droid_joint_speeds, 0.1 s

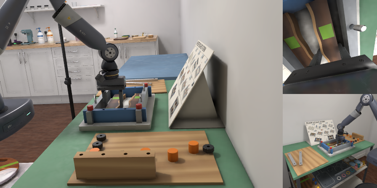R joints -25 50 86 0 45 114, 490 199 38, 0 0 -100, -100 -2 0, 54. Torso joints 509. Base. Camera 736 -790 379, -12 95 -28, 99 11 -7

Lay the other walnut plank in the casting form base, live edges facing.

[-0.01, 0.00, 0.00, -0.01, 0.01, 0.01, 0.42, 0.000, 0.000, 0.000, 0.00]
